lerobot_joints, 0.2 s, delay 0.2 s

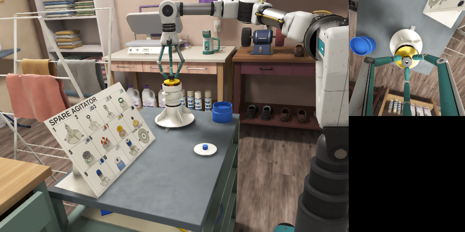R joints 112 49 -104 68 -80 92 -151, 651 -334 237, 2 0 -100, 98 -19 2, 34, tips 0 -23 199, 21 12 199, -20 12 200. Torso joints 286. Base. Camera 214 843 586, 32 -86 -41, -95 -32 -7
{"j1.pos": 112.0, "j2.pos": 48.8, "j3.pos": -103.8, "j4.pos": 67.7, "j5.pos": -80.0, "j6.pos": 92.0, "j7.pos": -151.2, "grip.pos": 19, "thumb_x.pos": 0.0, "thumb_y.pos": -23.1, "thumb_z.pos": 199.2, "index_x.pos": 20.7, "index_y.pos": 12.0, "index_z.pos": 199.3, "middle_x.pos": -19.8, "middle_y.pos": 11.8, "middle_z.pos": 199.5, "t1.pos": 286.3, "forward.pos": 0.0, "left.pos": 0.0, "turn_left.pos": 0.0}

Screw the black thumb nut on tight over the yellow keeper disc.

{"j1.pos": 111.6, "j2.pos": 49.0, "j3.pos": -103.0, "j4.pos": 68.0, "j5.pos": -80.6, "j6.pos": 92.3, "j7.pos": -162.9, "grip.pos": 8, "thumb_x.pos": 0.0, "thumb_y.pos": -20.2, "thumb_z.pos": 199.4, "index_x.pos": 17.6, "index_y.pos": 10.2, "index_z.pos": 199.4, "middle_x.pos": -17.3, "middle_y.pos": 9.4, "middle_z.pos": 199.7, "t1.pos": 286.3, "forward.pos": 0.0, "left.pos": -0.1, "turn_left.pos": 0.0}
